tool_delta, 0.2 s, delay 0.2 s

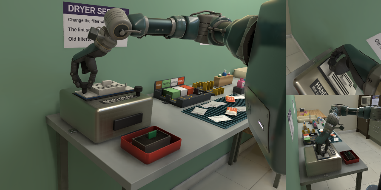R -174 213 752, 0 100 0, -93 0 37, 19, tips 13 29 124, 24 63 125, 5 62 125, -10 43 56, -22 42 51. Base. Camera 372, 2 30 95, 100 -8 0

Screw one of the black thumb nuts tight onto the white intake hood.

R499501502500500595485t505533486i497482493m500483492r500500500l500500500 B500500500
